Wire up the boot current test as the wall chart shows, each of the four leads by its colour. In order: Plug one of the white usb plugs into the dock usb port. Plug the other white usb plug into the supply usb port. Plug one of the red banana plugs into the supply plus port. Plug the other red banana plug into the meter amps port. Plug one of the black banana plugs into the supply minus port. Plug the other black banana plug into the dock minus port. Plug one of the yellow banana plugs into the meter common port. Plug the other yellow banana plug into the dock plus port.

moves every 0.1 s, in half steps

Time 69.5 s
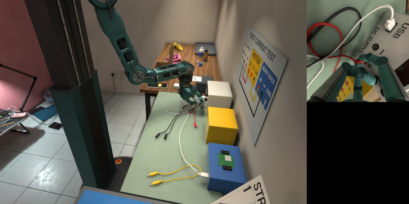C533 R566647467563576486575435484020t500529604i511506649m488507650e481587449

R513498498
R518498497
R522498496
R525498497t500500502
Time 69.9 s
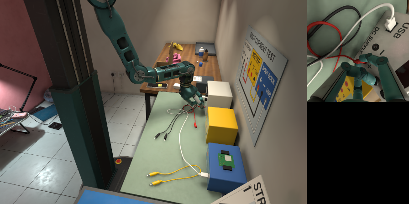C533 R566648467563577486575436484020t500529604i510506649m488507649e482586449

R529498496
R531498495t500500499
R531496495
hold
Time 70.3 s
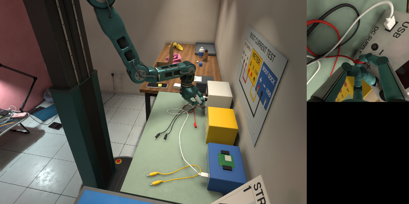C533 R568647466563577486575436484020t500529604i510506648m489507649e484586449

hold
hold
R513498498
R504498499
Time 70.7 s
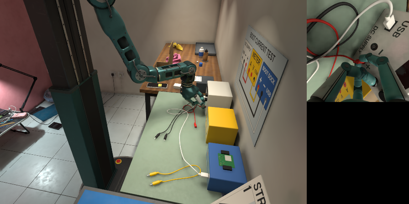C533 R568647466563577486575436484020t500529604i511506649m489507649e484586449

R498500501
R493500500
R493500500
R493500500
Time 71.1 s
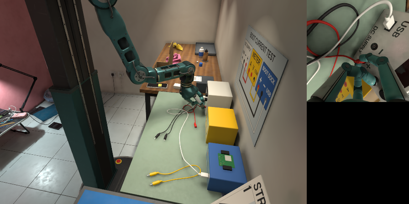C533 R567647466563576486574435484020t500529604i511506649m488507649e482586449

hold
hold
Ri501501498m498501498
Ri507504499m493504499
Rt500500501i507504499m493504499
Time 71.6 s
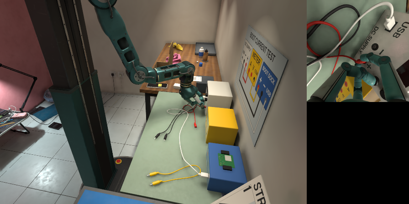C533 R567647467563576486575435484026t500529604i515508648m485509648e482586449

Ri507504498m493504498
Rt500500502i509505502m492505502
Rt500500502i506503503m495503503
Ri502501504m499501504
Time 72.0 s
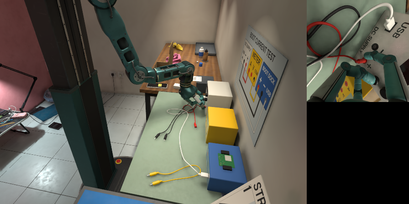C533 R566647467563576486574435484039t500530606i523513650m476514650e481587449

hold
Ri499499502
Rm501500501
hold
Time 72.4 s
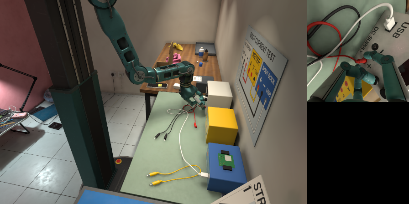C533 R566647467563576486574435484037t500529607i522513652m478513652e481587449

hold
R483474500500504500500
R466454498499510498500
R462462478497526490500
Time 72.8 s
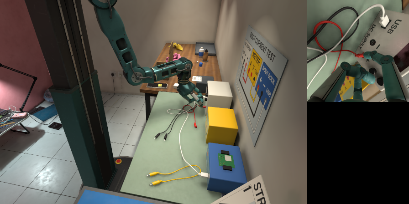C533 R562641466563575483573434481037t500530607i522513653m478513653e478587448

R471486457495542484500
R479502441494554485500
R484506437495558489500
R484506435498560497500
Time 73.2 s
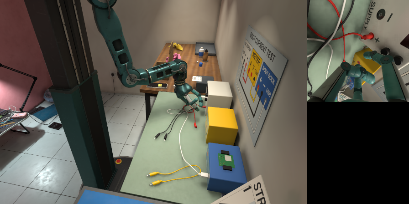C533 R557641454558569456555427459037t500529607i522513653m478513653e473589446

R484504435502558503500
R487502438508554507500
R489504444511548509500
R493506456511538509500
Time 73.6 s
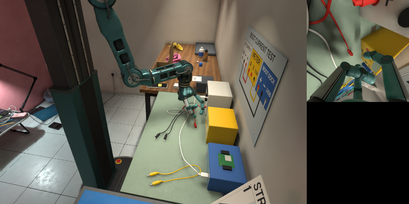C533 R554642441536574443539433437037t500530607i522513653m478513653e476588445

R496510471509526506500
R498510487505512504500
R499504496
R500500500500500500500
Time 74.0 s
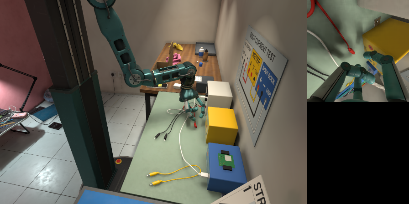C533 R553644438529577443535436432037t500529607i522513653m478513653e478588444

hold
R500504500
R499526498
R497548500500502500500
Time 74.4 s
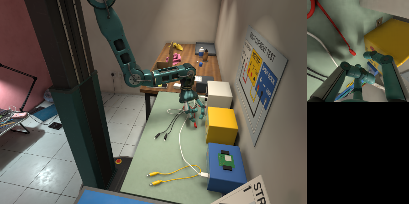C533 R553647438529576443535436432037t500530607i522513653m478513653e478588444

R496554498
R499544498
R499526498
hold
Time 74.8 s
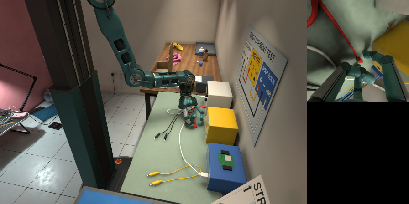C533 R553655438529576442534435432037t500530607i522513653m478513653e479588444

hold
hold
Ri492495500m508495500
Ri486492494m514492494
Ri484491492m516491492
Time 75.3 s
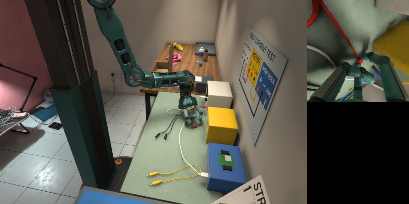C533 R553655438529576442534436432023t500529607i513507650m487507650e479588444

Ri484491491m516491491
Ri485491490m515491490
Ri485492490
hold
Rt500500498
